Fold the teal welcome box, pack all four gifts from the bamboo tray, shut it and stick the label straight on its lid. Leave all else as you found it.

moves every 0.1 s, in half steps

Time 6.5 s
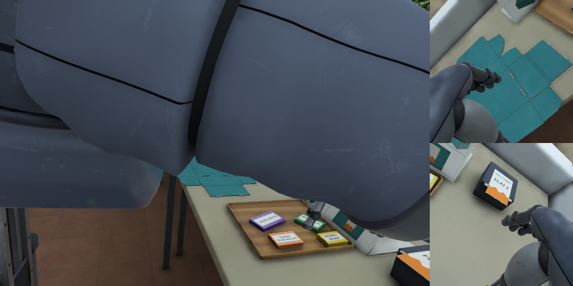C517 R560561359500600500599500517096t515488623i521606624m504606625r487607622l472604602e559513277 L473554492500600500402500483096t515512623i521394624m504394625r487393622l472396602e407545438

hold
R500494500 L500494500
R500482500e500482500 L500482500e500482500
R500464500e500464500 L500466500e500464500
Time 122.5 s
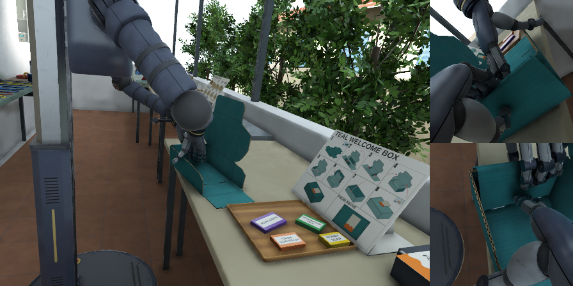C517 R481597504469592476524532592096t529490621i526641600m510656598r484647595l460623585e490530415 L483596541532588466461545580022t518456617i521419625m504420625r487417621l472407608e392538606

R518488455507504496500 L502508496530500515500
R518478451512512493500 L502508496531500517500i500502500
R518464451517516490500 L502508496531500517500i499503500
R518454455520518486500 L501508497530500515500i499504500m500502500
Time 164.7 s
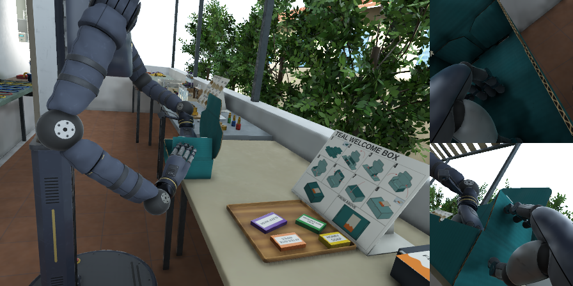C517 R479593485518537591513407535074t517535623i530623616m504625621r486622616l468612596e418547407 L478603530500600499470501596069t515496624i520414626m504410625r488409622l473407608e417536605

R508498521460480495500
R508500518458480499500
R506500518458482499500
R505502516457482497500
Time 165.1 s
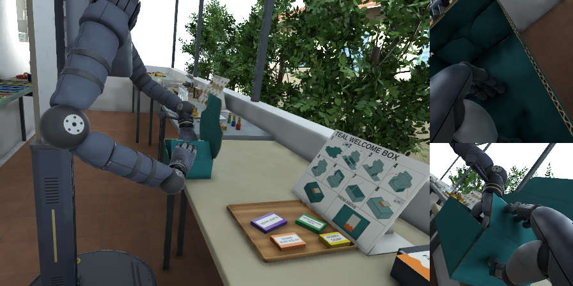C517 R480593490507564577502423564074t517535623i530624615m504625621r486622616l468612596e427541396 L478603530500600499470501596070t515496624i520414626m504410625r488409622l473407608e417536605

R503502512455482498500e569466455
R504502511455484498500t499500500i501499500m501500500
R504504511455488498500t497501500m502499501
R503506510457492497500t495501499m503498501
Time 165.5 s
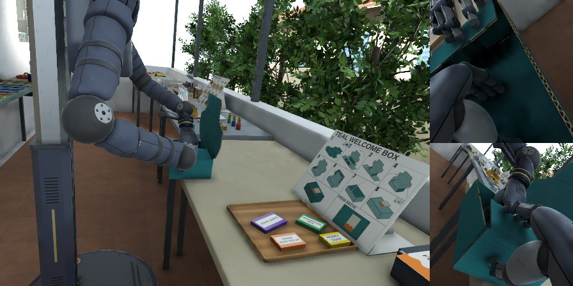C517 R480595491500585552492448585074t516535623i531622615m504626621r486622616l468612596e444533387 L478603530500600499470501596070t515496624i520414626m504410625r488409622l473407608e417536605

R503504505471496498500t494502499m502497502
Rm501496502
Rt501500500m499497502
Rt505499501m498497501
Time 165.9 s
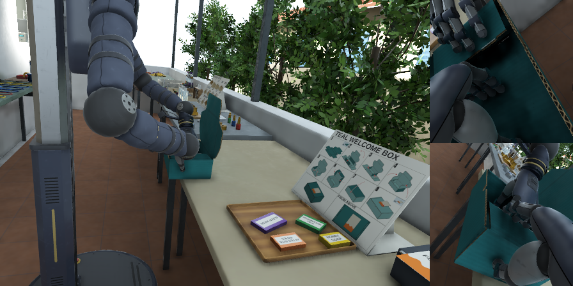C517 R480595491501591541491459591072t511536623i531622615m505624622r486622616l468612596e453529386 L478603530500600499470501596070t515496624i520414626m504410625r488409622l473407608e417536605

Rt506499501i492496503m498491503r501494503l502496503
R503502501i491490505m499484505r502485506
Ri493486506m499484505r500485506l500492506
Rt500501500i498485506m499484504r500485505l499491505
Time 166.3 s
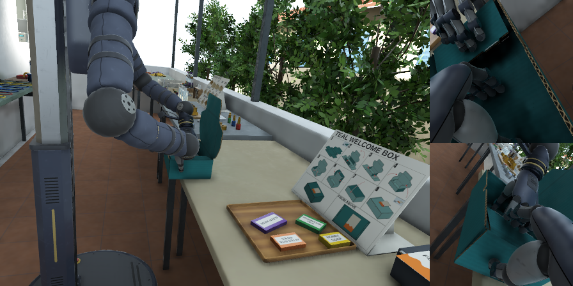C517 R480595491500591541490459591064t515534624i523612620m504613626r487609621l470608600e453529386 L478603530500600499470501596070t515496624i520414626m504410625r488409622l473407608e417536605

Rt498502499i499485504m499484503r500484503l501490506
Rt497502499i499485503m499484502r500484503l502490505
Rt496502499i499485503m500484502r500484502l502491504
Rt496503499i500485501m501484500r500484501l502491503
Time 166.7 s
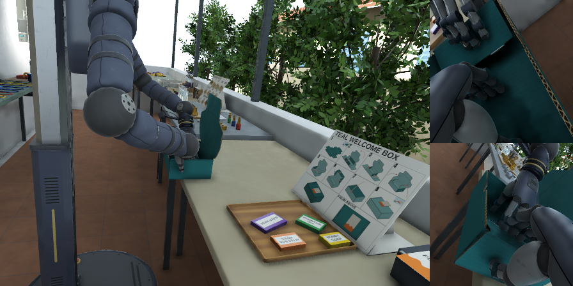C517 R480595491500591541490459591047t513534623i521594625m502597629r486594625l471594607e453529386 L478603530500600499470501596070t515496624i520413626m504410625r488409622l473407608e417536605

Ri500485501m502484500r501484500l502494502
hold
hold
hold
